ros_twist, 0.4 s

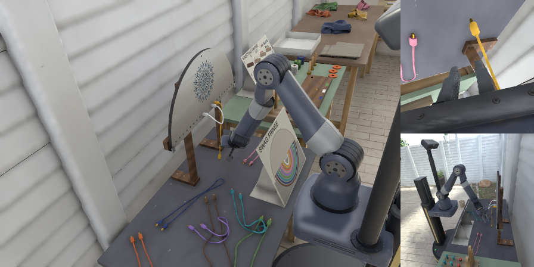R 556 -173 138, 51 -50 -70, 83 51 23, 27. Base. Camera 28 868 1040, 45 -69 -57, -87 -48 -10

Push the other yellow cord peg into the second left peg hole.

twist: {linear: {x: 0.031, y: -0.025, z: -0.084}, angular: {x: -0.48, y: 0.21, z: 0.30}}
gripper: {position: 0.027}
cmd_vel: {linear: {x: 0.000, y: 0.000}, angular: {z: 0.000}}
